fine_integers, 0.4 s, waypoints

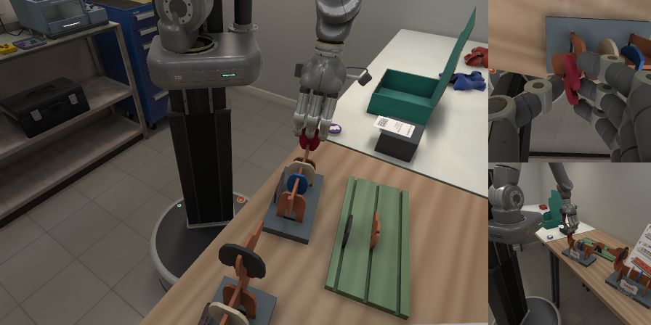R 284 290 1046, 15 -8 -99, 88 -45 17, 12, tips 0 -18 175, 30 16 178, 0 17 178, -30 17 178. Base. Camera 866 41 1465, -74 10 -66, 13 99 1
28415,29015,104633,25526,15593,1303,1180,0,-1796,17541,3034,1619,17784,0,1714,17793,-3035,1676,17837,0,0,0

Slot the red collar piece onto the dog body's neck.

30725,30320,110554,23991,17629,1253,1938,0,-2153,17540,3034,2074,17785,0,2024,17796,-3034,2019,17835,9,0,-2
